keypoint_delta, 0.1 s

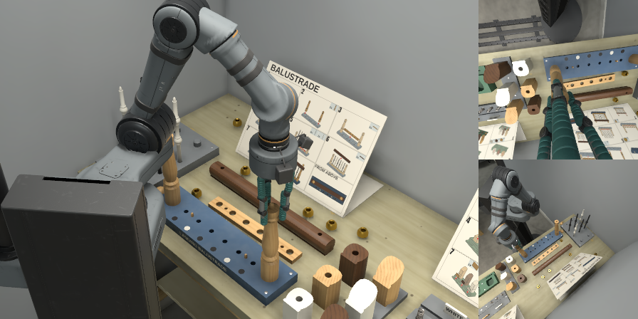R 60 984 1037, 0 100 0, -98 0 19, 34. Base. Camera 2083, -1 63 78, 100 1 0

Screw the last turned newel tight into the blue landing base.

R501500500515499496485499504 B500500500
